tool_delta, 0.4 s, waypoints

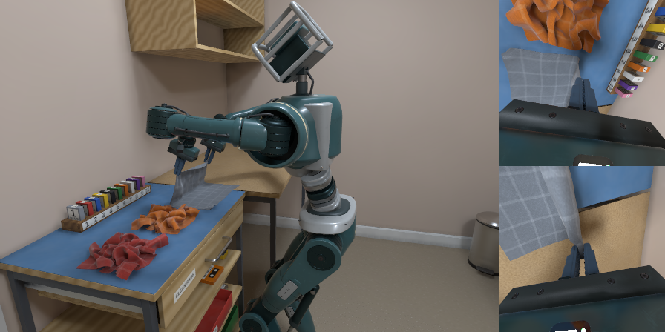R -214 379 1461, -36 93 12, -89 -38 27, 10. L -296 349 1179, -35 93 11, -89 -37 26, 2. Base. Camera 1303, -1 27 96, 100 2 0

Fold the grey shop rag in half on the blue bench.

R500448504497500500494 L502441506497501500498 B500500500
